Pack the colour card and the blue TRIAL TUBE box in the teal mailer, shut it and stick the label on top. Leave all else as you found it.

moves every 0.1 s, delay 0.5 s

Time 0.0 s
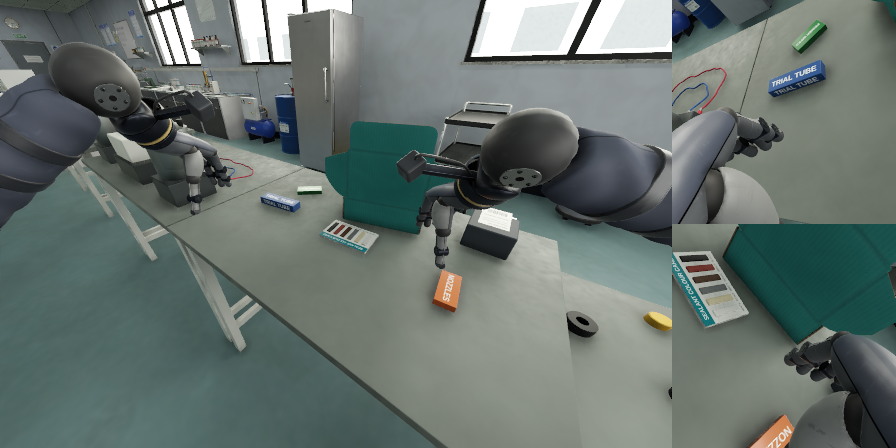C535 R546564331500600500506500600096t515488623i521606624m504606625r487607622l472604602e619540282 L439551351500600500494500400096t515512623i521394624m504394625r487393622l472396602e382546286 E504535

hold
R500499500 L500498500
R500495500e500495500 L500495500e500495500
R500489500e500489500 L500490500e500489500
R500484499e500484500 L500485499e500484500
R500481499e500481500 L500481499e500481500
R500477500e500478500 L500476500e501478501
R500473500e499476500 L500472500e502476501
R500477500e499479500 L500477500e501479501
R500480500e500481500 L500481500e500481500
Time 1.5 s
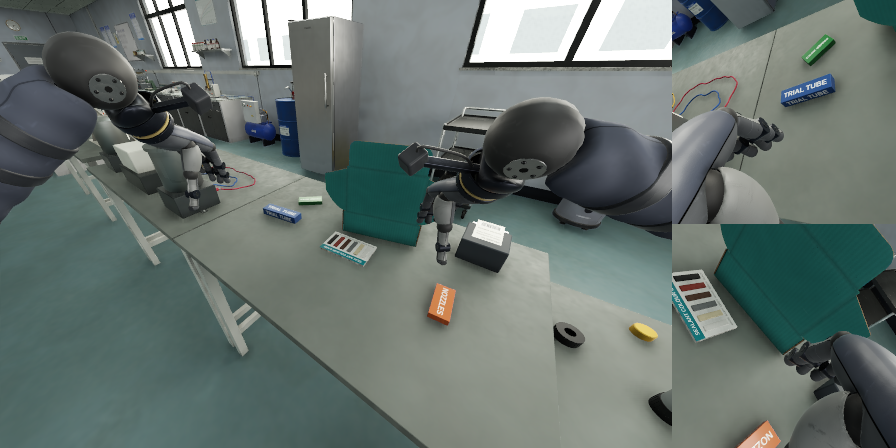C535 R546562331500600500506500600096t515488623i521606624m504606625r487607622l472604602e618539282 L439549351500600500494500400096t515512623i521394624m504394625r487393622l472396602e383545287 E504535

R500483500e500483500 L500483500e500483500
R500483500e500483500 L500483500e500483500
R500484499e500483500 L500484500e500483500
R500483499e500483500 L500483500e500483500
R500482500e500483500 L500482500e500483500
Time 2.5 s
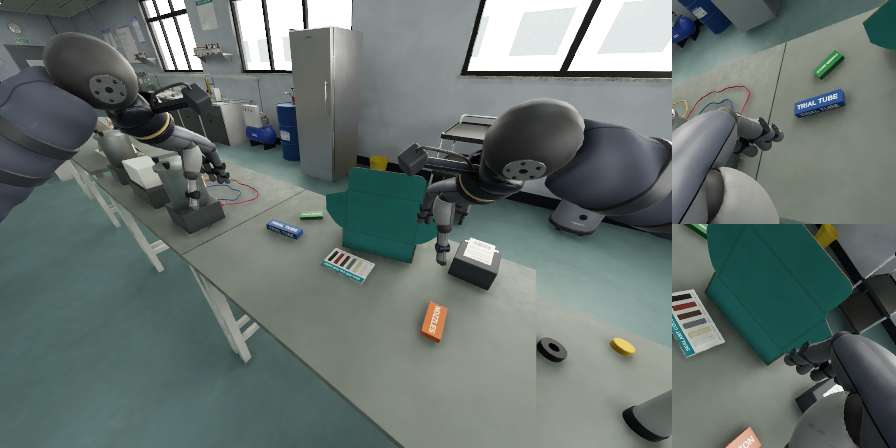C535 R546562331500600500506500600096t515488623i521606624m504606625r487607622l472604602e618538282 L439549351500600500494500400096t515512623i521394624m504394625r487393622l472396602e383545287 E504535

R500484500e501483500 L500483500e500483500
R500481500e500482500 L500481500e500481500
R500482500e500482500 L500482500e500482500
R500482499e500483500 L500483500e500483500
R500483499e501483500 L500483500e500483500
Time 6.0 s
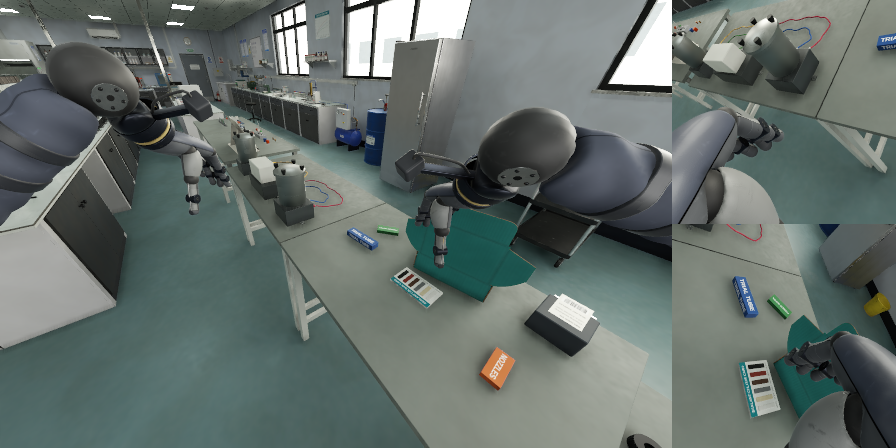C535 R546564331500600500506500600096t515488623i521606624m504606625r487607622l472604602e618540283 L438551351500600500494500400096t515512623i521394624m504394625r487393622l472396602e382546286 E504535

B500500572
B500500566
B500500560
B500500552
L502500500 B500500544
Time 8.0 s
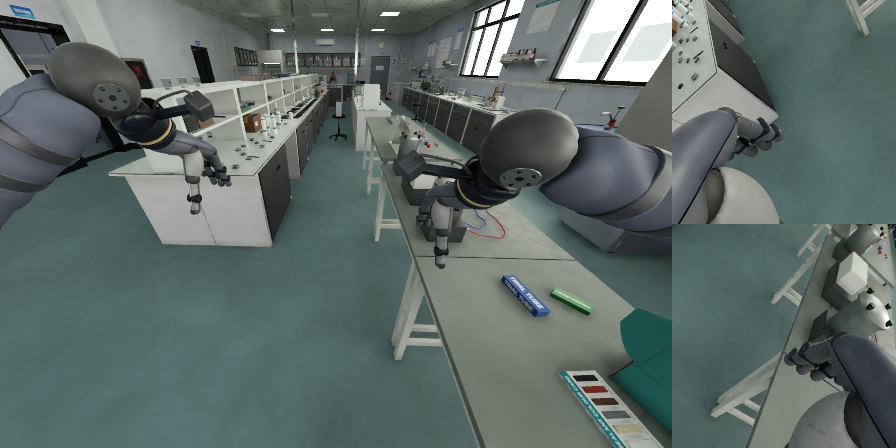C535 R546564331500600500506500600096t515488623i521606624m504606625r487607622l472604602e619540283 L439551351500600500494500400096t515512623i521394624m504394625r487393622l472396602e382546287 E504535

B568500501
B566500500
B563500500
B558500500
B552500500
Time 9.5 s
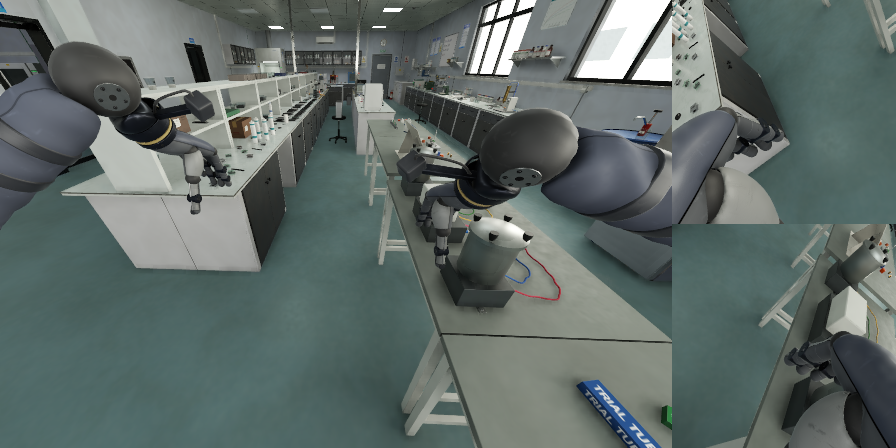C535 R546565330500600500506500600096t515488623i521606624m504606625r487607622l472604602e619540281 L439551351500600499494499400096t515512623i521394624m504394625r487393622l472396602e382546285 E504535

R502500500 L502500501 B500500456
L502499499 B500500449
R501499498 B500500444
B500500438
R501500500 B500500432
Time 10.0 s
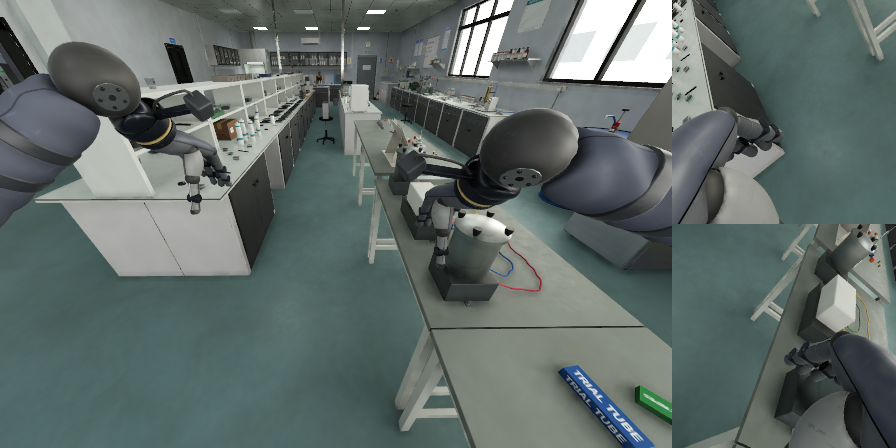C535 R546564330500600500506500600096t515488623i521606624m504606625r487607622l472604602e619540282 L439551351500600500494500400096t515512623i521394624m504394625r487393622l472396602e382546286 E504535

L501500500 B500500427
B500500424
R501500499 B500500421
B500500418
B500500417
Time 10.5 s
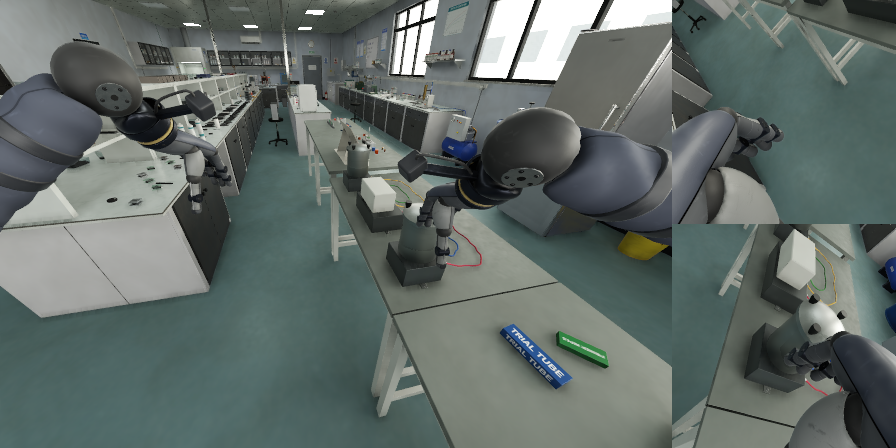C535 R546564330500600500506500600096t515488623i521606624m504606625r487607622l472604602e619540282 L439551351500600500494500400096t515512623i521394624m504394625r487393622l472396602e383546286 E504535

B500500417
B500500417
B500500418
B500500420
B500500424
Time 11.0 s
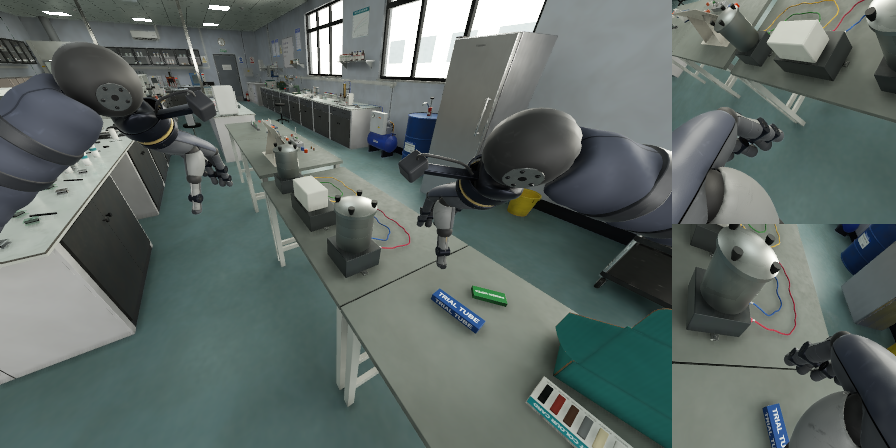C535 R546564330500600500506500600096t515488623i521606624m504606625r487607622l472604602e619540282 L439551351500600500494500400096t515512623i521394624m504394625r487393622l472396602e383546287 E504535

B500500427
B500500432
B500500437
B500500444
B500500450
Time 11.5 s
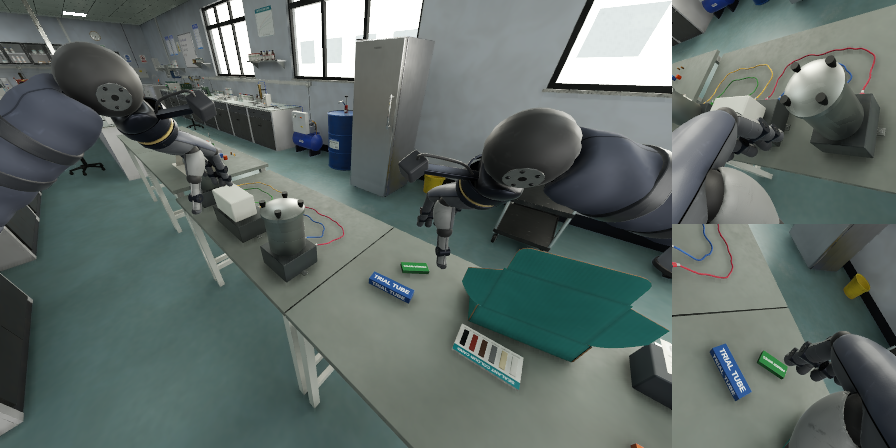C535 R546564330500600500506500600096t515488623i521606624m504606625r487607622l472604602e619540282 L439551351500600500494500400096t515512623i521394624m504394625r487393622l472396602e382546287 E504535

B500500457
B500500464
R498500500 L498500499 B500500472
B500500481
B500500489
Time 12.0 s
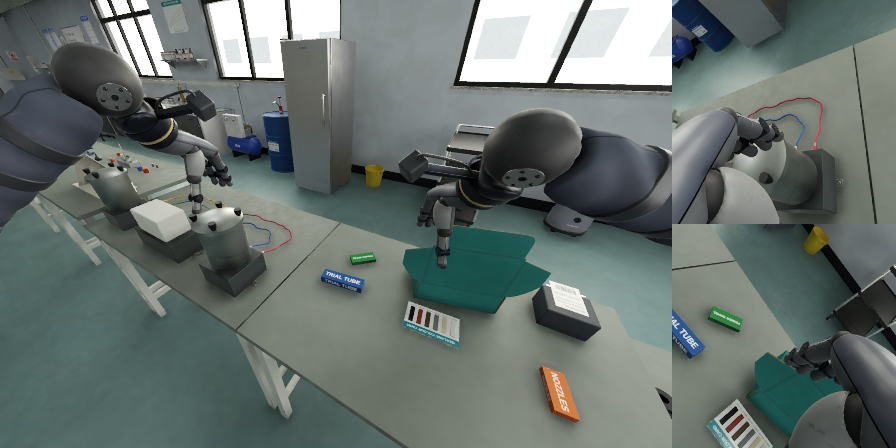C535 R546564330500600500506500600096t515488623i521606624m504606625r487607622l472604602e619540282 L439551351500600500494500400096t515512623i521394624m504394625r487393622l472396602e382546287 E504535

L498500500
R499499500
hold
hold
R500500500
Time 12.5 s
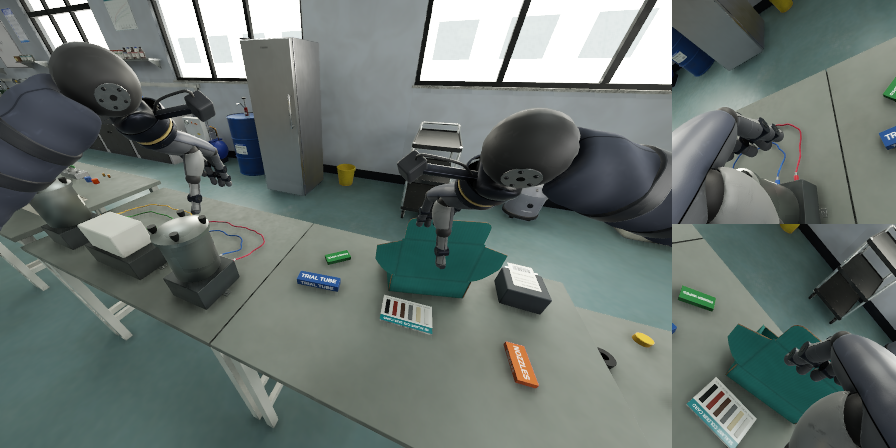C535 R546564330500600500506500600096t515488623i521606624m504606625r487607622l472604602e619540282 L439551351500600500494500400096t515512623i521394624m504394625r487393622l472396602e382546286 E504535

hold
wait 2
Ri498500500m500487500r500495501
Ri496500500m500461491r500472499l501485506
Ri495500500m501444468r501440477l505454502
Rm502454454r502442452l507437477
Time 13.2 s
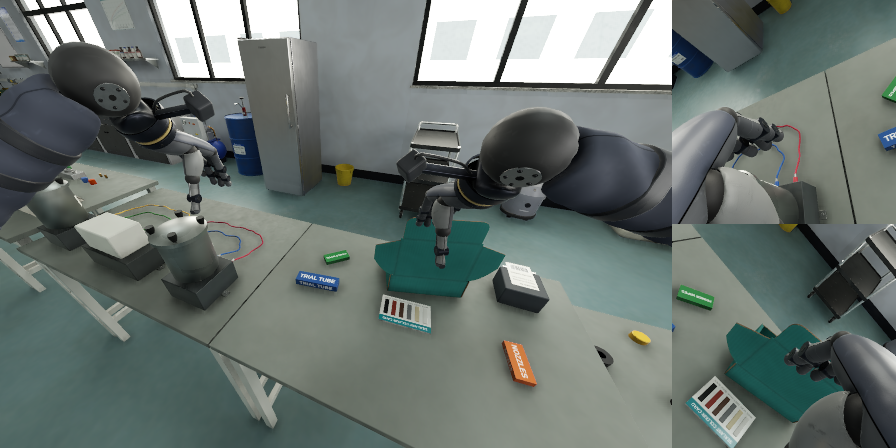C535 R546564331500600500506500600096t515488623i521606624m504606625r487607622l472604602e619540282 L439551351500600500494500400096t515512623i521394624m504394625r487393622l472396602e382546286 E504535

Ri498500500m502478460r505467448l506454454
Rr502492472l504483460
Rr500500489l500499479
Rr500501496l501500496
R501500501500499500500t500502501i500498501l501500496 L501502501m500501500r500501500
R502500505500496500500t500507502i500494502m500500498r500500497 L504507503
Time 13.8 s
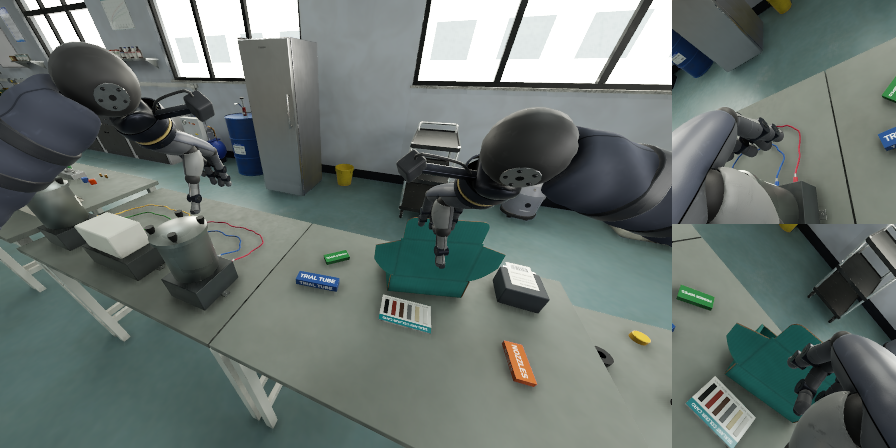C535 R546564330500600500506500600072t515488623i516604624m505546587r490542587l477545593e619540282 L439551351500600500494500400096t515512623i521394624m504394625r487393622l472396602e382546286 E504535

R504500510500491500500t500505501i500495501m500499500r500500499 L507515506500501500500t500498500i500501500r500502500l500501501
R507501516500486500500t500509502i500492502m500500499 L512524510t500493502i500504501m500502500
R509502520500483500500t500501500i499501500m500500501 L515531513500502500500t500496501i500503501m500501500r500503500l500502501
R510504521500482500500t500502500i499501499 L517534515500502500500t500499501m500503500
R509507520501482500500t500500499 L518536516500502500500t500499500i500502500m500501500r500503500l500502501
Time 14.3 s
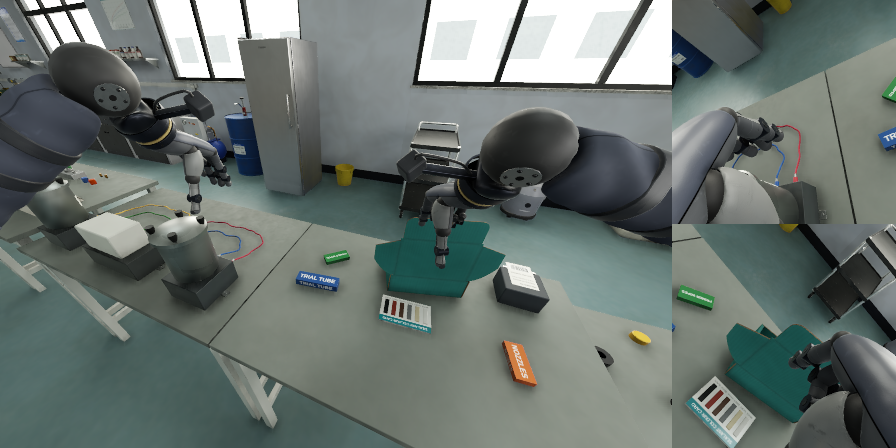C535 R546564331500600500505500600070t515489623i516604624m506544574r490541566l479539561e619540282 L439552352500600500494500400096t515512623i521394624m504394625r488394622l472396602e383546287 E504535

R508511518501482501500t500502499i500501499 L519538516500502500500t500494501i500504501m500501500l500502501
R507514518500482501500t500507499i500496498 L519538516501502500500t500497500i500503500m500504500r500503500l500501501
R508518517500482500500t500505500i500497498 L519538516501502500500t500493502i500503501m500503500l500502501e508511509
R507522517500482500500t500505500i500504499e502510499 L519538516500502500500t500503500i500500499l500498499e510512510
R507527516500482500500t500505496i500512499e501513500 L518537516500502500500t500500499i500502499m500503500r500502500l500501501
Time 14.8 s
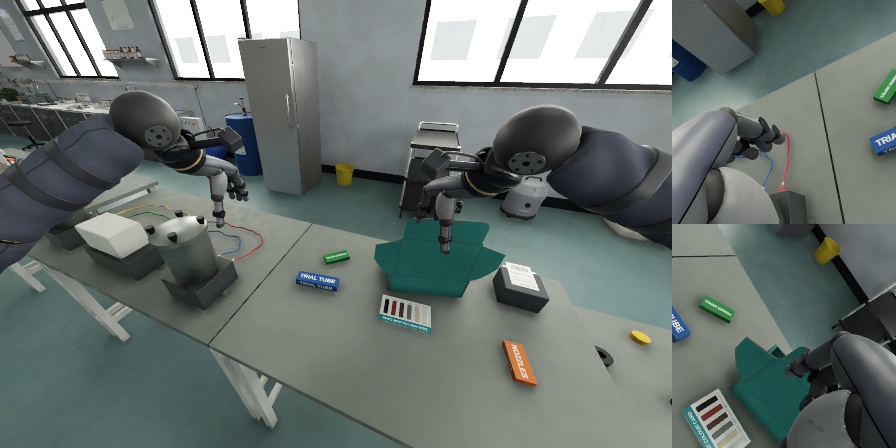C535 R550565340500600500477500597058t515496625i515595627m506544574r490540566l479539559e622546279 L446566358500600500491500400096t515508624i521398625m504397625r488397622l472398603e385553291 E504535

R506532514501482500500t500505494 L518538515i500503499m500505500r500504500
R505538512501483500500t500504493 L518538516501502500500t500499499i500502500m500504500
R505542511500483500500t499503494 L519538516i500502500m500501500r500503500l500504502
R504547509500484500500t500506494i500497501 L519538516500502500500t500493501i500505501m500502500
R503550507500485500500t500510499i500487503m500500498r500500499l500500499 L518538515500502500500t500498500i500501500m500501500r500502500l500503501
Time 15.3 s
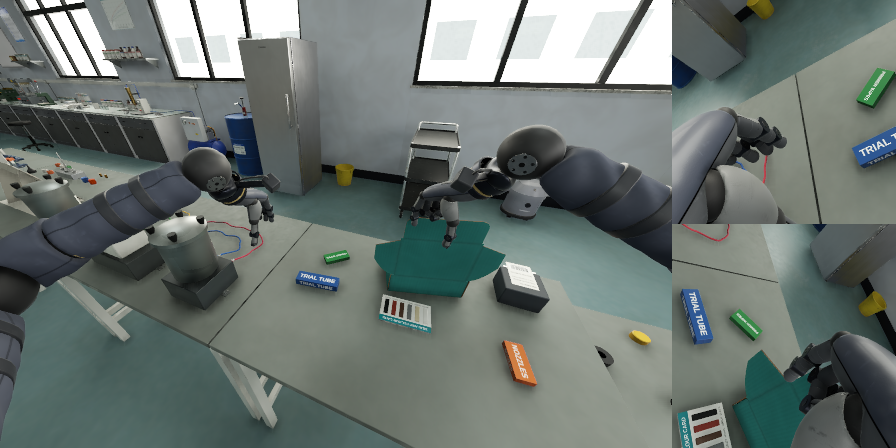C535 R554575350500600499446500584051t515503624i515595626m506544574r490540566l479539559e624553279 L457587367500600499487499401087t515503626i521402626m504400625r488400622l472399604e391560296 E504535

R503552506501486500500t500503495i500495500m499500500r500500501l500500501 L518538515500502500500t500491501i500504501m500503500e517514509
R502552505501486500500t501502492i500493499m500500501r500500501l500500501e494521503 L519537516501502500500t500501500i500499500m500501500r500502500l500501501
R502552505500486500500i500496495m500500501e492520504 L519537516501502500500t500495500i500503500m500502500r500502500
R503552505500487500500t501502496i500492490e490521505 L519538515500502499500t500503499i500499499m500502500l500502501
R502552505500488500500i501488483l500500499e488523505 L518537516500502499500t500498500i500501500r500502500
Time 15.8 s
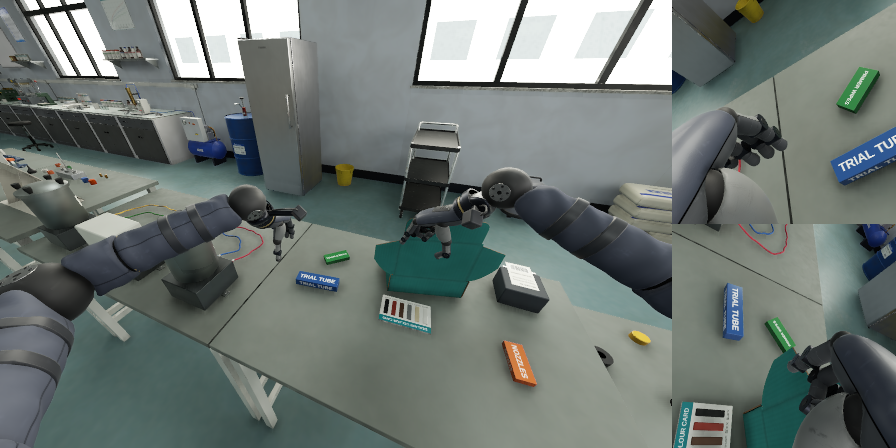C535 R556598356500600500422500563045t515512614i515600626m506544574r490540566l479539559e622565280 L467608375500600499484499401079t515500625i521407626m504405625r488405621l472404607e400570302 E504535

R502552504500489500500i501489486e486523506 L517536515501502500500t500491500i500505500m500505500r500502500
R501550502501491500500t500506499i500496502m500500499r500500499e487521505 L516534514501502500500t500499500i500501500m500501500
R501544501501494499500t500501500i500504503m500499500r500499500 L514529512t500496500i500503500m500502500l500501500
R500531501t500503499i501499497m500500499r500500499 L511521509501501500500t500504499i500498500
R500518500t500506498i501490491m500500497r500500498l500501498 L507513505i500499500
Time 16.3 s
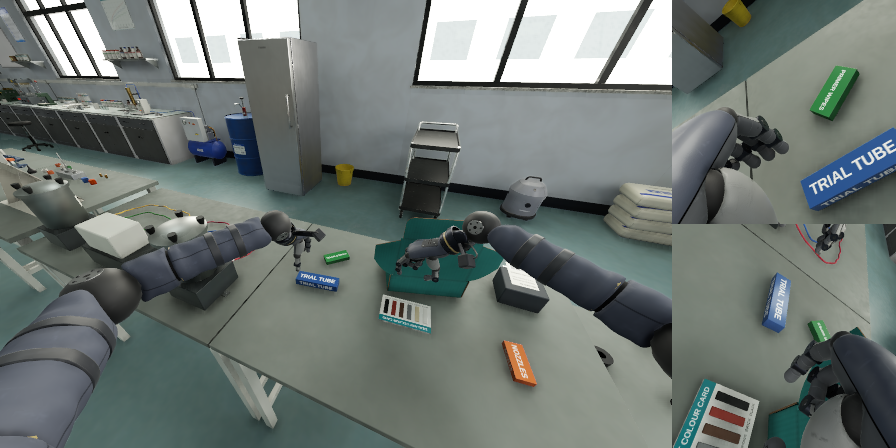C535 R558626359500600499409500542032t516517607i515584619m506544574r490540566l479539560e617577282 L477629384500600499480499402074t515497625i521409625m504408625r488408621l472408608e412578307 E504535

R500507500t501513497i502484492m500500497r500500497l501500497 L502505502l500501500
Rt500496501i500501499m500500501r500500501l500500501 L500501500500500500500t500502500l501501501
Rl500500502
Rl500500502
Rm500500501 Ll500499500
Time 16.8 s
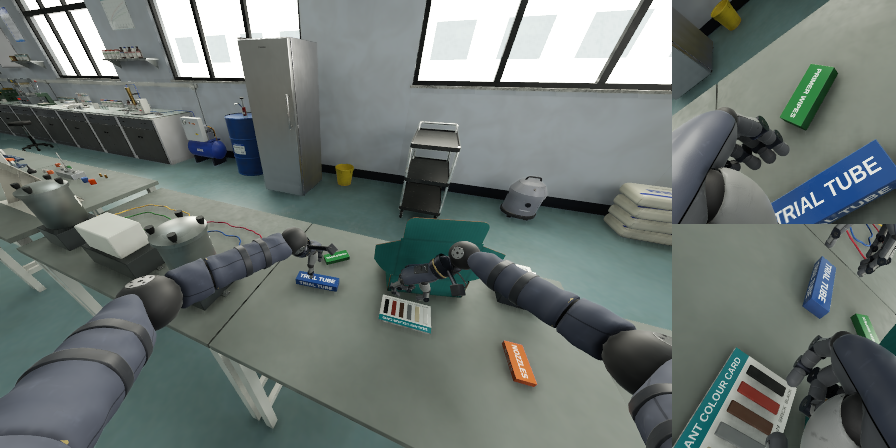C535 R558648360500600500405500531025t516520606i516577610m506543574r490540566l479539559e612586284 L484644391500600500477500403068t515493624i521411626m504411625r488409621l472409608e423584309 E504535

R500502499 L500502500t500497500r500502500l499500500
R500509499 L500508500t500492500i500503500m500502500
R501517500 L500517500t500496500i500504500m500504500r500504500l500503501
R502525500 L501526500t500496500i500502500m500502500l500501500
R501529499 L501529500t500501500i500501500m500501500l500499500
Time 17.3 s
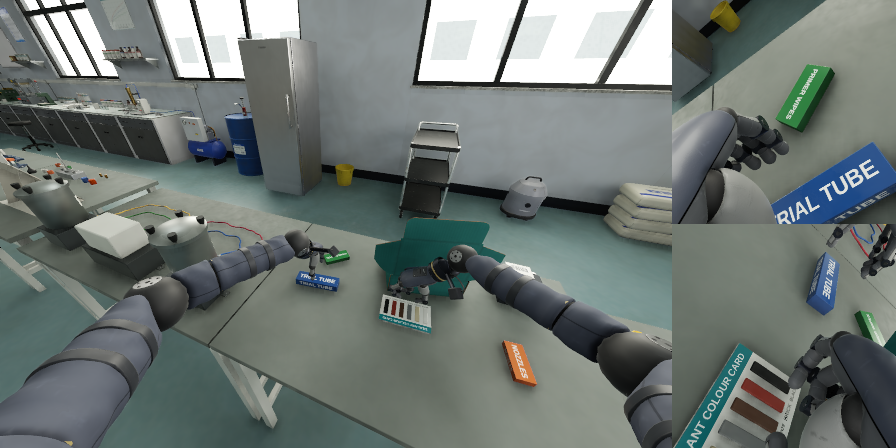C535 R558649360500600500405500531026t516518607i516575608m506544574r490540566l478539559e612586284 L485645391500600500477500403071t515496624i521410626m504411625r488409621l473410609e423584309 E504535

R501525500 L501525500i500502500m500502500r500502500l500502500
R500518500 L500518501t500501500l499499499
R500513499 L500513500l500502500
R500509499 L500508499l499496499
L500504500
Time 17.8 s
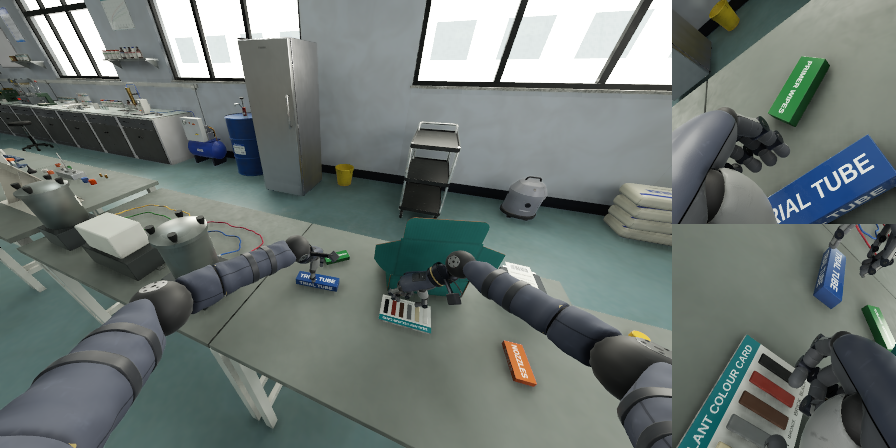C535 R559658360500600500405500531027t516518607i516576608m506543574r490540566l479539559e609591284 L485653391500600500477500403062t515491624i521413626m504413625r488413621l473414610e426589308 E504535

Ll499495498
hold
Rt501507500i501494501 Lt500493500i500506500m500507500r500507500l500501499
Rt501512500i501489501 L500501501t500488500i500512500m500512500r500512500l499505499
Ri501489501 L500501501t500488500i500512500m500512500r500512500
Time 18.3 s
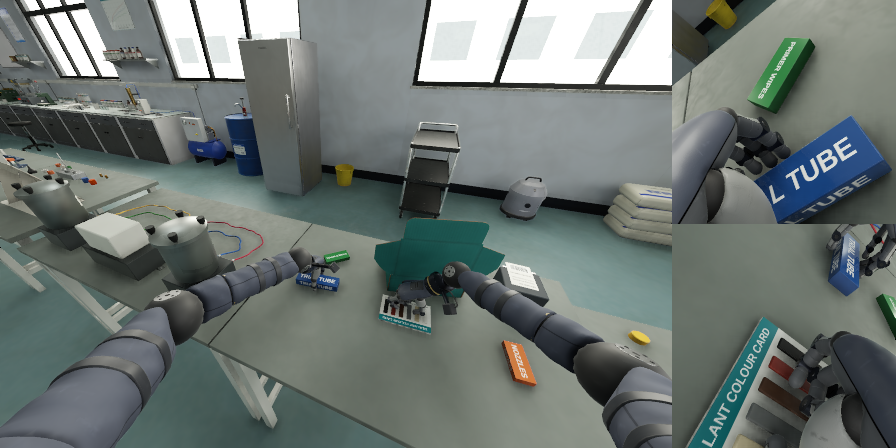C535 R559664361500600501405500531027t516518606i516576607m506543574r490540566l479539559e607593285 L485661391500600500477500403061t515491624i521415626m504415625r488415621l473417611e429592309 E504535

Rt500506500i500496500 Lt500489500i500512500m500512500r500512500l499503498
Rt500500499i500498498m500500499r500500499 Lt500501500i500502500m499500500r500505500l500507499
Rt500502498i501496497m500500497r500500497l501500497 Lt500495499i500501499m500499499r500501500
Lt500490498i500502499m500499499r500501500l500506500
Rm500500497r500500497 Li500502499m500501499r500501500
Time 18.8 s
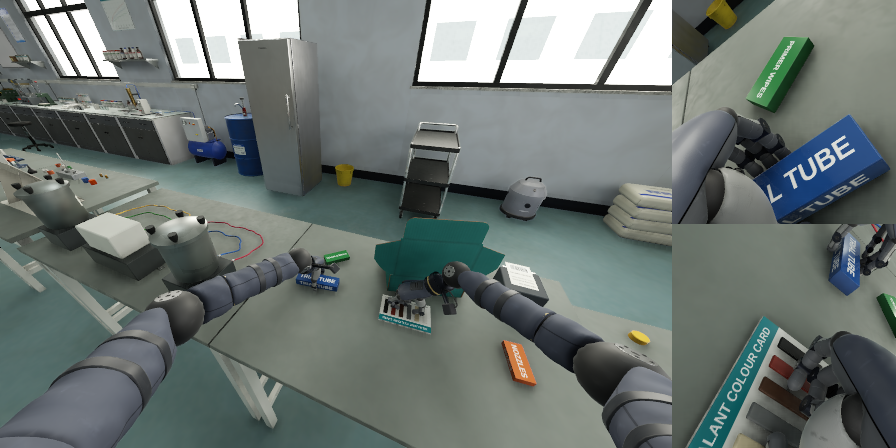C535 R559664361500600500405500531020t517522607i517571608m506543574r490540566l479539559e607593285 L485661391500600500477500403045t515483624i521424626m504424625r488423622l473420611e429592308 E504535

R500504499m500500497r500500497l501500498 L500499501t499490499i500505500m500503500r500501500l500503500
R500500499 L500494501t499491499
R500492499m500500497r500500497l500500498 L500484501r500502499l501500500
R500480499 L500471501i500505499l500501500e490485504
R500468500m500500497r500500497l500500498e511483500 L500460499m500502499l500500499e488480505
